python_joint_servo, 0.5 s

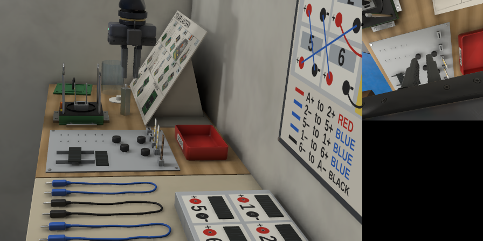R joints 13 42 74 0 64 -107, 556 -117 967, -1 0 -100, 100 6 -1, 17. Torso joints 520. Base. Camera 425 -1414 1283, 19 93 -31, 98 -18 7
arm.servo_j([0.231, 0.736, 1.289, -0.002, 1.125, -1.860])
arm.gripper.move(0.017)
torso.move(0.520)
base.move(0.000, 0.000, 0.000)

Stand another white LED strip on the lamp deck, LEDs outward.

arm.servo_j([0.341, 0.993, 0.995, -0.007, 1.151, -1.989])
